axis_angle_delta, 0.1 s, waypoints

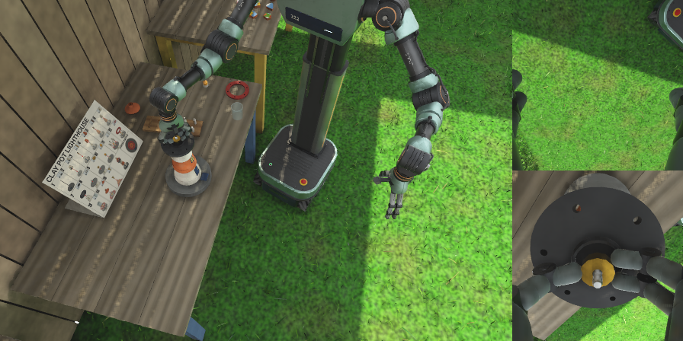R 660 -273 299, 0 0 -100, -89 46 0, 24, tips 0 -22 130, 12 19 131, -12 20 131. L 467 511 338, 1 -1 -100, -83 -56 0, 126, tips 0 79 143, 12 -78 144, -12 -78 144. Base. Camera 1168 414 1444, -42 -26 -87, -54 84 0

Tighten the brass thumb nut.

right position: 0.0 0.1 0.0; rotation: 0.00 -0.01 -1.00 17.5; gripper: 2.3; thumb: 0.0 -0.2 -0.1; index: 0.0 -0.6 0.0; middle: 0.0 -0.2 0.0
left position: 0.0 0.0 0.0; rotation: 0.38 0.92 0.00 0.4; thumb: 0.0 0.1 0.0; index: 0.0 0.0 0.1; middle: 0.0 0.0 0.1
base: -0.1 0.0 0.0
